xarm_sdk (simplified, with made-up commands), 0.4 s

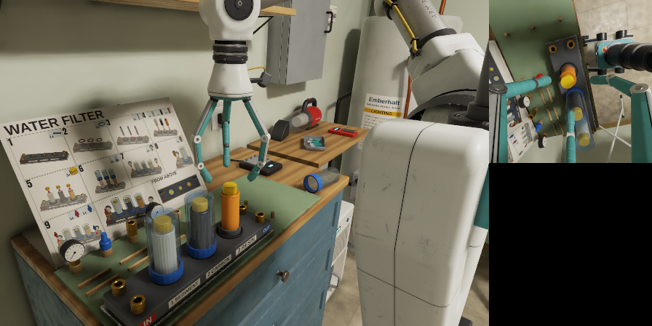R 379 -9 188, 1 1 -100, -80 60 0, 78, tips 0 -45 199, 39 23 199, -39 23 200. Base. Camera -37 363 433, 66 -65 -38, -70 -71 2
arm.set_servo_cartesian([378.8, -9.1, 188.1, -180.0, 0.5, -126.5])
arm.set_gripper_position(378)
arm.move_thumb(0.0, -45.3, 199.4)
arm.move_index(39.4, 22.7, 199.3)
arm.move_middle(-38.9, 22.8, 199.6)
base.move(0.0, 0.0, 0.0)

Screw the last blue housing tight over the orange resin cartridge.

arm.set_servo_cartesian([386.1, -122.1, 171.5, -179.9, 0.0, -111.7])
arm.set_gripper_position(380)
arm.move_thumb(0.0, -45.6, 199.4)
arm.move_index(39.3, 22.7, 199.4)
arm.move_middle(-39.7, 23.8, 199.6)
